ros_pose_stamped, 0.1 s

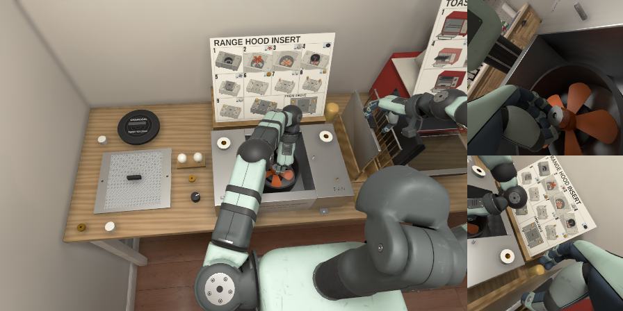R 461 -274 318, 1 0 -100, 90 43 1, 48, tips 12 9 105, 20 69 106, 5 70 105, -8 34 55. L 460 -24 74, -1 0 -100, 99 -17 -1, 12, tips 11 -27 103, 19 -62 106, 4 -41 100, -8 -36 47. Base. Camera 22 194 975, 48 -5 -87, -9 -100 1
right_pose: {position: {x: 0.4607, y: -0.2742, z: 0.3180}, orientation: {x: 0.534, y: 0.846, z: 0.004, w: 0.003}}
right_gripper: {position: 0.0477}
right_thumb: {thumb_x: 0.0125, thumb_y: 0.0093, thumb_z: 0.1045}
right_index: {index_x: 0.0195, index_y: 0.0695, index_z: 0.1058}
right_middle: {middle_x: 0.0055, middle_y: 0.0696, middle_z: 0.1051}
right_ring: {ring_x: -0.0084, ring_y: 0.0337, ring_z: 0.0551}
left_pose: {position: {x: 0.4605, y: -0.0236, z: 0.0739}, orientation: {x: -0.765, y: -0.644, z: 0.003, w: 0.001}}
left_gripper: {position: 0.0121}
left_thumb: {thumb_x: 0.0113, thumb_y: -0.0268, thumb_z: 0.1031}
left_index: {index_x: 0.0188, index_y: -0.0617, index_z: 0.1063}
left_middle: {middle_x: 0.0043, middle_y: -0.0411, middle_z: 0.0997}
left_ring: {ring_x: -0.0082, ring_y: -0.0358, ring_z: 0.0468}
base: {forward: 0.0000, left: 0.0000, turn_left: 0.000}

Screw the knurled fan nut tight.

right_pose: {position: {x: 0.4609, y: -0.2743, z: 0.3180}, orientation: {x: 0.534, y: 0.846, z: 0.004, w: 0.003}}
right_gripper: {position: 0.0480}
right_index: {index_x: 0.0195, index_y: 0.0696, index_z: 0.1058}
right_middle: {middle_x: 0.0054, middle_y: 0.0691, middle_z: 0.1051}
right_ring: {ring_x: -0.0084, ring_y: 0.0337, ring_z: 0.0552}
left_pose: {position: {x: 0.4606, y: -0.0165, z: 0.0730}, orientation: {x: -0.723, y: -0.690, z: 0.003, w: 0.001}}
left_gripper: {position: 0.0299}
left_thumb: {thumb_x: 0.0118, thumb_y: -0.0176, thumb_z: 0.1042}
left_index: {index_x: 0.0193, index_y: -0.0683, index_z: 0.1053}
left_middle: {middle_x: 0.0043, middle_y: -0.0597, middle_z: 0.1041}
left_ring: {ring_x: -0.0082, ring_y: -0.0348, ring_z: 0.0498}
base: {forward: 0.0000, left: -0.0001, turn_left: 0.000}
